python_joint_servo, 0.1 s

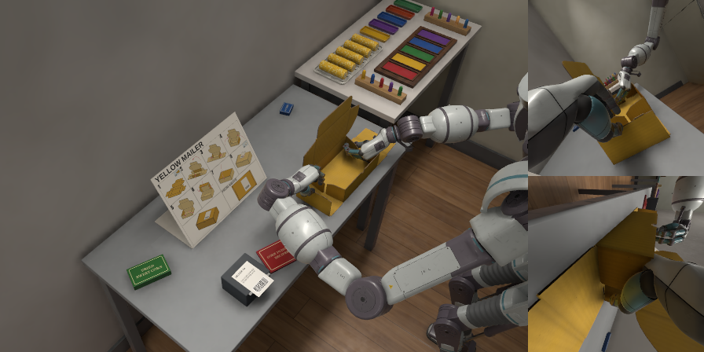R joints 29 51 -31 116 25 -29 -53, 677 -240 34, 85 -20 -49, 18 98 -10, 0, tips 22 48 152, 31 67 155, 6 63 153. L joints 61 31 -37 80 110 -80 -77, 690 69 101, -9 -51 -86, 16 84 -51, 19, tips 21 -40 152, 30 -81 154, 6 -80 154. Torso joints 484. Base. Camera 241 1213 1528, 33 -57 -75, -87 -50 0
right.servo_j([0.501, 0.882, -0.545, 2.022, 0.443, -0.500, -0.929])
right.gripper.move(0.000)
right.move_thumb(0.022, 0.048, 0.152)
right.move_index(0.031, 0.067, 0.155)
right.move_middle(0.006, 0.063, 0.153)
left.servo_j([1.060, 0.539, -0.643, 1.400, 1.924, -1.390, -1.344])
left.gripper.move(0.019)
left.move_thumb(0.021, -0.040, 0.152)
left.move_index(0.030, -0.081, 0.154)
left.move_middle(0.006, -0.080, 0.154)
torso.move(0.484)
base.move(0.000, 0.000, 0.000)

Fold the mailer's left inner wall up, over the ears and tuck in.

right.servo_j([0.473, 0.861, -0.534, 1.997, 0.391, -0.440, -0.947])
right.move_thumb(0.025, 0.076, 0.140)
right.move_index(0.029, 0.047, 0.146)
right.move_middle(0.006, 0.059, 0.150)
left.servo_j([1.046, 0.508, -0.651, 1.389, 1.906, -1.368, -1.356])
left.gripper.move(0.020)
left.move_thumb(0.022, -0.040, 0.152)
left.move_index(0.030, -0.077, 0.153)
left.move_middle(0.006, -0.079, 0.153)
torso.move(0.483)
